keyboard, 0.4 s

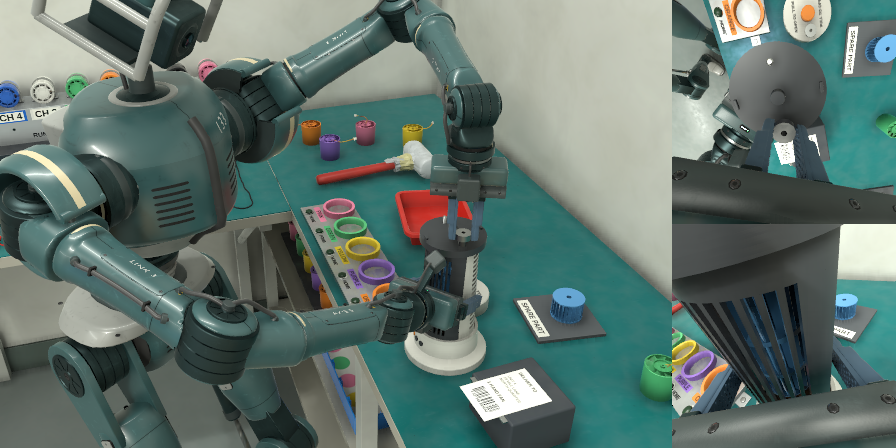R 176 746 1010, 53 35 77, 83 0 -56, 91. L 187 604 977, 0 100 1, 99 0 -14, 23. Base. Camera 871, -1 52 86, 100 2 0

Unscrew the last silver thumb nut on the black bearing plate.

R> x2 L> e29 z15
